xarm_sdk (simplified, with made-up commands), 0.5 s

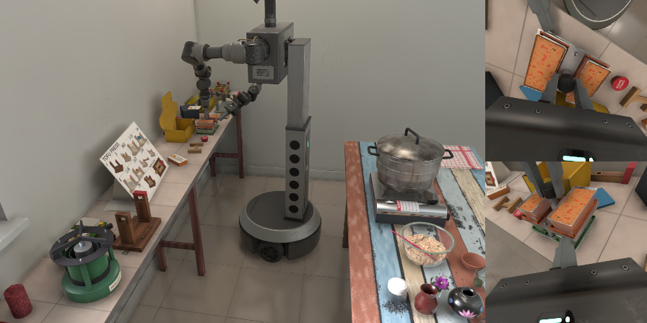R 412 -63 853, 59 64 -50, 73 -68 0, 0. L 473 18 901, 0 0 -100, -35 94 0, 30. Base. Camera -538 2156 1794, 30 -83 -46, -95 -32 -4
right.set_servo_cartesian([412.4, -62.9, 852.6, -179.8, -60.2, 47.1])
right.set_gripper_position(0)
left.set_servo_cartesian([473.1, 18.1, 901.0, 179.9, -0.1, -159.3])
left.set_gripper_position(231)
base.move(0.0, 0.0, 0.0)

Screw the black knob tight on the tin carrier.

right.set_servo_cartesian([412.0, -62.9, 852.5, -179.8, -60.2, 47.1])
right.set_gripper_position(9)
left.set_servo_cartesian([473.0, 18.2, 903.4, 180.0, 0.0, -155.3])
left.set_gripper_position(339)
base.move(0.2, 0.0, 0.0)
